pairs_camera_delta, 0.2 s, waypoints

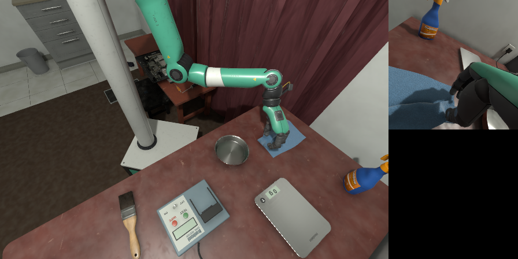R 344 39 764, 0 59 81, 24 78 -57, 35, tips 21 31 153, 30 86 155, 6 86 154. Camera 989, 0 -59 -81

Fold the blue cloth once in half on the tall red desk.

position x=+15 y=-50 z=-6 rotation rx=-0.1 ry=+5.9 rz=+7.7 grip=+1 thumb thumb_x=+0 thumb_y=-1 thumb_z=+0 index index_x=+0 index_y=+0 index_z=+0 middle middle_x=+0 middle_y=+0 middle_z=+0
